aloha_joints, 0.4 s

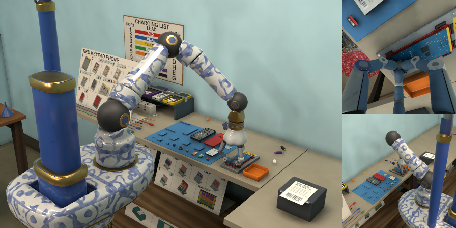R joints -4 50 -50 106 50 49 -12, 450 -250 21, 0 -1 -100, 50 -86 1, 11, tips 0 -13 133, 13 7 133, -12 7 133. Torso joints 511. Base. Camera -786 -1014 838, 69 61 -39, 66 -75 0
[-0.064, 0.865, -0.864, 1.849, 0.878, 0.850, -0.208, 0.08, 0.000, -0.013, 0.133, 0.013, 0.007, 0.133, -0.012, 0.007, 0.133, 0.511, 0.000, 0.000, 0.000]

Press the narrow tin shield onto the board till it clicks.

[-0.058, 0.873, -0.856, 1.844, 0.884, 0.846, -0.209, 0.00, 0.000, -0.010, 0.132, 0.008, 0.005, 0.132, -0.007, 0.004, 0.131, 0.511, 0.000, 0.000, 0.000]
